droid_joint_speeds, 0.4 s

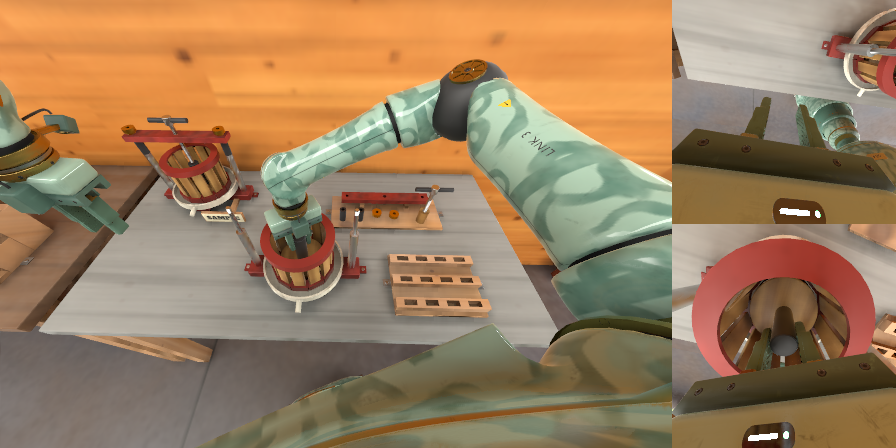R joints 102 13 -117 92 117 -76 88, 456 -40 928, 0 0 -100, 17 -98 0, 31. L joints 112 51 -101 101 136 -110 59, 479 270 1094, 0 0 -100, -41 -91 0, 36. Torso joints 361. Base. Camera 130 -24 1391, 59 -20 -78, -32 -95 0

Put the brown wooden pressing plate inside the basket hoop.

[-0.10, -0.02, -0.03, -0.05, -0.10, 0.06, -0.02, 1.00, 0.00, 0.00, 0.00, 0.00, 0.00, 0.00, 0.00, 0.67, 0.000, 0.000, 0.000, 0.000]
